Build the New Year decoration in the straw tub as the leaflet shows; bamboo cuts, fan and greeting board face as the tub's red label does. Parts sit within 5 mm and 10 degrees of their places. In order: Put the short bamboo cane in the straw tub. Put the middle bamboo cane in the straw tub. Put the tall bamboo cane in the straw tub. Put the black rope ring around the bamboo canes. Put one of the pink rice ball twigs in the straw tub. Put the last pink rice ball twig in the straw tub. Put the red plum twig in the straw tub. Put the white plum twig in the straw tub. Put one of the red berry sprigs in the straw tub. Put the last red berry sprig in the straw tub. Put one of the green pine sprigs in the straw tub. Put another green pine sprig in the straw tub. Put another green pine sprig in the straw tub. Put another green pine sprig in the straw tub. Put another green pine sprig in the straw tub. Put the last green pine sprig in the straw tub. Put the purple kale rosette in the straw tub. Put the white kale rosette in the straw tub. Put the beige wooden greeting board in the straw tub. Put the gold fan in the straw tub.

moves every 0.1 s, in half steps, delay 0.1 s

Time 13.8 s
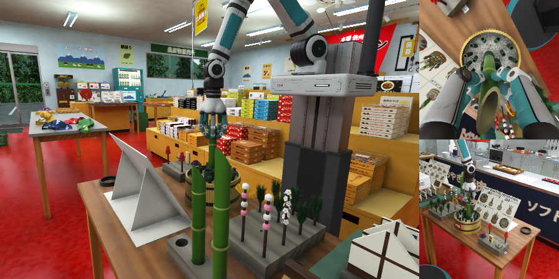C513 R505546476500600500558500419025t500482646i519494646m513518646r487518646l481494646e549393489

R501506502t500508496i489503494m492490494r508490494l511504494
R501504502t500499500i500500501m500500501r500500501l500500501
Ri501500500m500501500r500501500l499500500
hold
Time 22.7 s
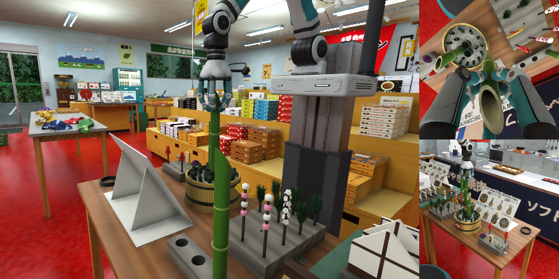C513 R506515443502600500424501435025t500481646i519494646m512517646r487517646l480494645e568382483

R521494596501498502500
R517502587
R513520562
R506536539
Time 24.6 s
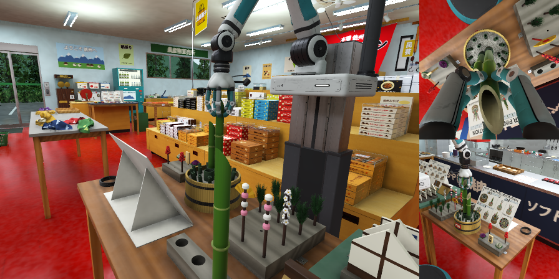C513 R511523468500600500426500433025t500481646i519494646m512517646r487517646l480494645e569380492

R503510501
R503510501
R501508502
R502508504
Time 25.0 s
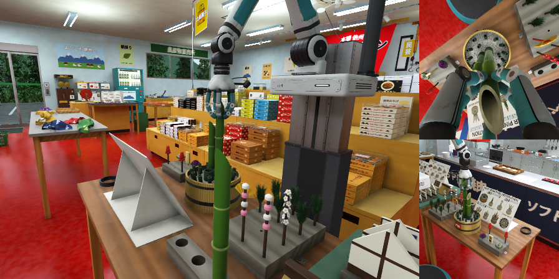C513 R512525468500600500426500433025t500481646i519494646m512517646r487517646l480494645e568380491

R502508504
R501508502
R501508502
R501510502
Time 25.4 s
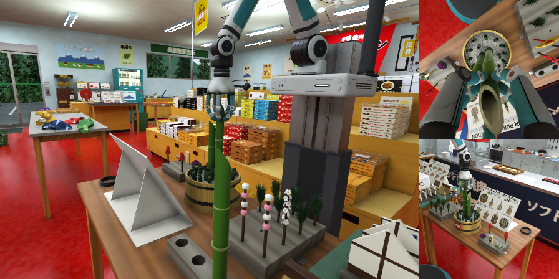C513 R512527468500600500426500433025t500481646i519494646m512517646r487517646l480494645e566381491

R502510504
R502508504t500524485i466512474l532509476
R501508502
R501508502
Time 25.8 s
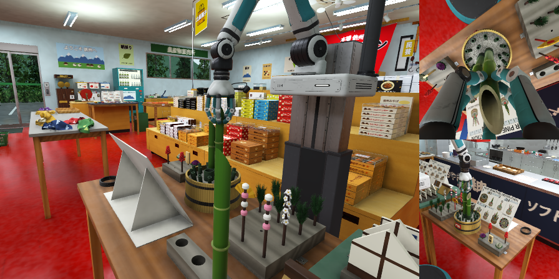C513 R511530468500600500426500433025t500481646i519494646m512517646r487517646l480494645e564382490

R501508502
R501510502
R501510502
R501508502
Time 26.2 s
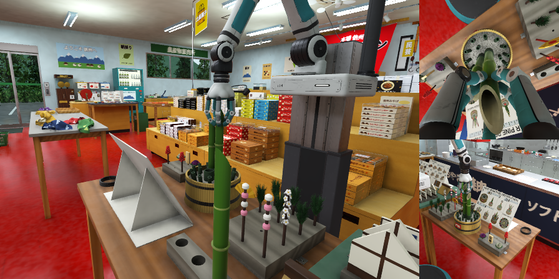C513 R511532468500600500426500433025t500481646i519494646m512517646r487517646l480494645e562384489

R501508502
R501508502
R501508502t500518490i475509483m483479484r518479484l524507485
R502506504t500505497i492503496m495493496r506493496l507502496
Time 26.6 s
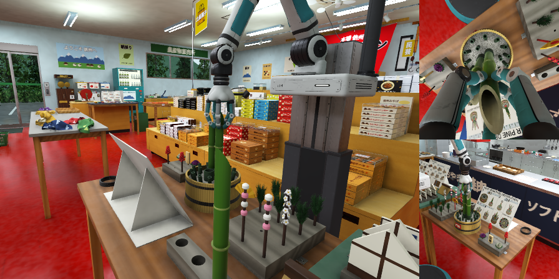C513 R511535468500600500426500433025t500481646i519494646m512517646r487517646l480494645e561385488

Rt500499500i500500501m500500501r500500501l499500500
Ri501500500m500501500r500501500
Rm500501500
R501502502t500500499i500500499m500500499r500500499l500500499
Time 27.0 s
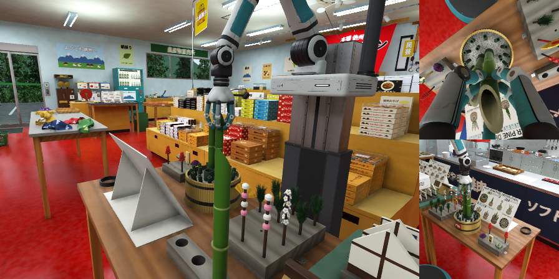C513 R511535469500600500426499433029t500479646i521493647m513518647r486519647l478493646e560385488

Rt500497499i502499499m501502499r499502499l498499499
Rt500491500i508497499m504506499r496506499l493497500
Rt500491500i509497499m505507499r496506499l491497500
Rt500494501i506498500m503504500r497504500l494498501
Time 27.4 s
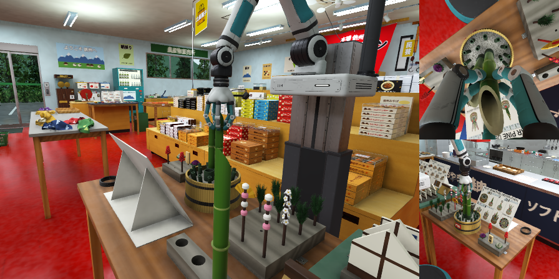C513 R511536469500600500426500433034t500476646i523493646m515520646r485521646l476492645e560385488

R501496502i502499501m501501501r499501501l498500501
R501478502t500500501l501501501
R501456502
R503440503l501500500
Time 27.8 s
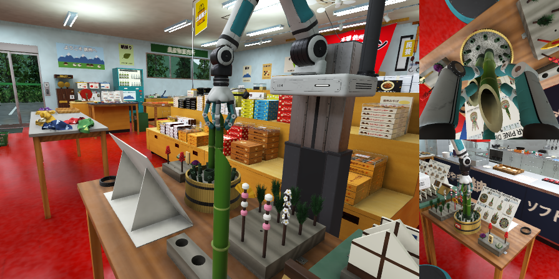C513 R511534468500600500426500433044t500470647i529491647m518524646r482525647l471491646e561384489

R503434503
R501430502
R500428500
R499434487501506497500
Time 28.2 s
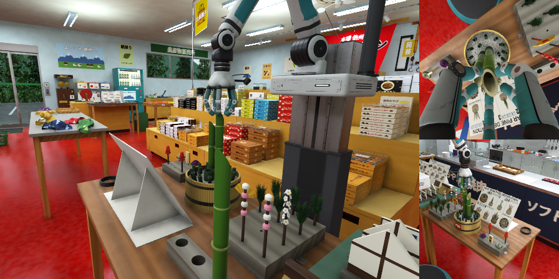C513 R511520469499600500426499433044t500470647i528491647m517524647r482524647l472491646e572378493

R499442468501510497500
R494456439501518497500
R493472416501526497500
R491486401501528497500
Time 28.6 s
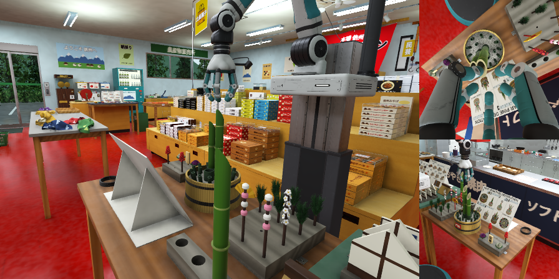C513 R511507461501600500420501439044t500470647i528491647m517524647r482524647l472491646e578376493

R491490397501530497500m500501500l499500500
R493494398502532499500t500498500i502500500m501502500r499501500l498499500
R494498400500530500500
R494500400500530500500m501501500
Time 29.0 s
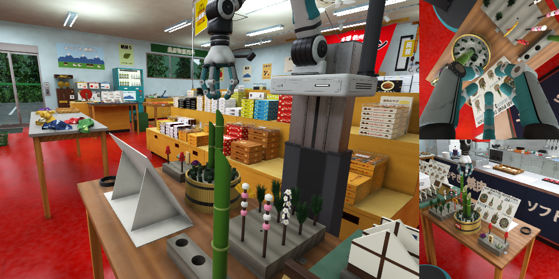C513 R509505438502600502409503460044t500470647i528491647m518525647r482524647l471491646e573380484

R493500398500532500500
R495500397500532500500
R496500399500530500500
R496500399500530500500
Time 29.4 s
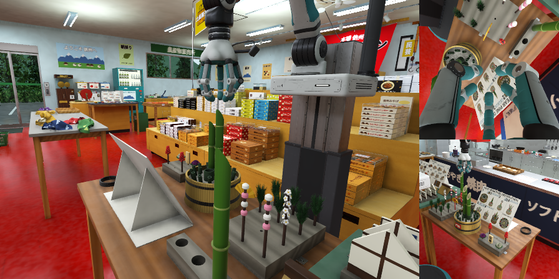C513 R508505415503600503402504482047t500468647i530491647m518526647r481525647l470490646e568387472

R496502399498532501500
R499502400498532501500
R499502400499532503500
R499504400499532503500
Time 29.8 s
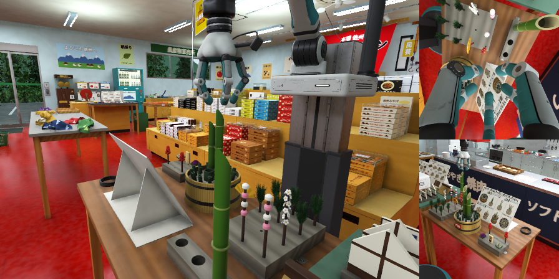C513 R507506391504600503400504507047t500468647i530491647m518526647r481525647l470490646e564397459

R501506399499532503500
R501512399497534503500
R502516403497534503500
R504524415495530504500
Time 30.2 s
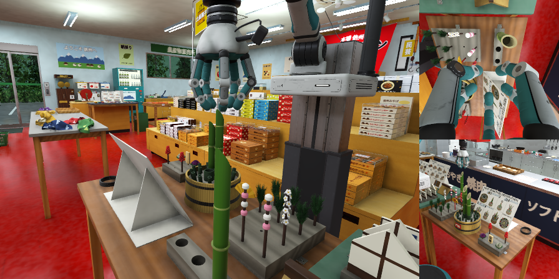C513 R507508368502600503405502532047t500468647i530491647m518526647r481525647l470490646e562412446

R505534432495524504500
R503538459497514503500
R500536485496506502500
R500520500496502502500
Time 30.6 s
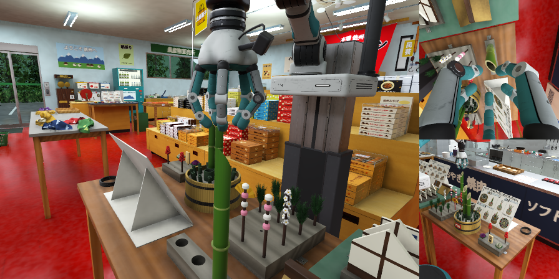C513 R508515352500600501412500548047t500468647i530491647m518526647r481525647l470490646e561428436

R502506504
hold
R502498504500500500500
hold
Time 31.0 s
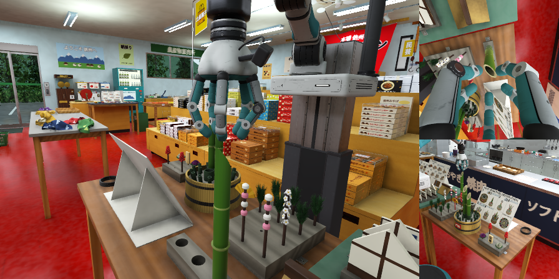C513 R508518352500600500413500549047t500468647i530491647m518526647r481525647l470490646e561429436

R500500504
R498516505
R497536508
R498552505
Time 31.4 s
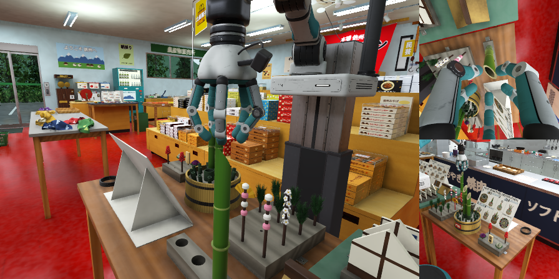C513 R508521352500600500413500549047t500468647i530491647m518526647r481525647l470490646e560430436

R500558504
R502560504
R502558504t500502500i498500500m500499500r501499500
R502548504t500506500i495501500m497496500r503496500l504502500
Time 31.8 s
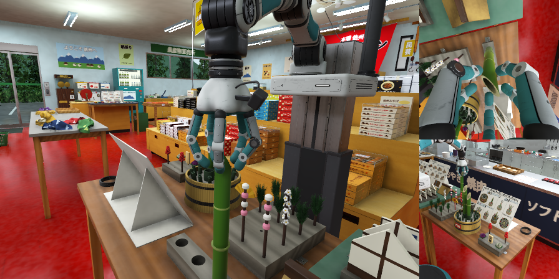C513 R507535352500600500413500549047t500468647i530491647m518526647r481525647l470490646e559437434

R500536504i495501500r504495500
R500518504t500506500i495502500m497496500
Rt500506500i494502500m497496500r504495500l504501500
Rt500506500i495502500m497496500r504495500l504501500
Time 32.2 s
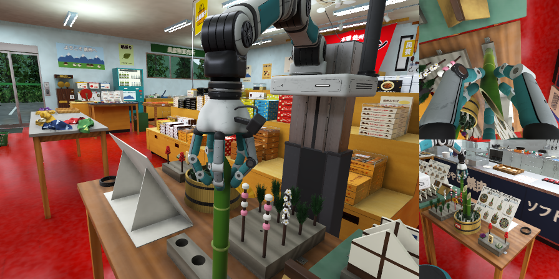C513 R507542352500600500413500549036t500475647i525492647m516522647r485521647l474492646e559442433

Rt500506500i494502500m497496500r504495500l504501500
Rt500501499i494502499m497496499r501499499l504501500
Ri499500499m500499500r501499499l504501500
Rl504501500
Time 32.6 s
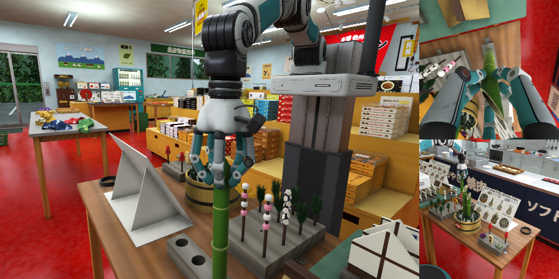C513 R507541352500600500413500549030t500478648i521493648m513519647r486519648l478493647e559442433

Rl502501500
R502480504t500509496i486505494m492489494r508489494l510504495
R502460504t500518491i474509485m484479485r515479485l521507487
R501442502t500520490i472509483m483477483r517477483l524508484
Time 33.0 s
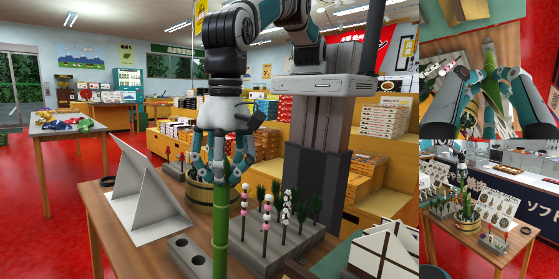C513 R507539352500600500413500549028t500479646i520493647m513518647r487518647l480494646e559441433

R502438504t500520489i472509482m483477482r518476481l525508483
R500434511t500521487i470510479m482474479r520474478l528509480
R497432519t500523485i467511476m480472476r521471475l530510477
R491434543502498499500t500524484i466511474m480471474r522470473l532510476
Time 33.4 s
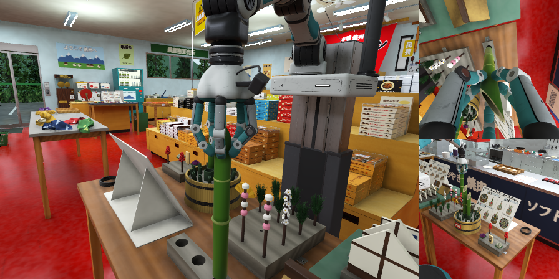C513 R507526353500600500413500549026t500480646i519494646m512518646r487517647l481494646e560433435

R487444569504498498500
R485454588504498498500t500524485
R484460597
R486464601502498499500
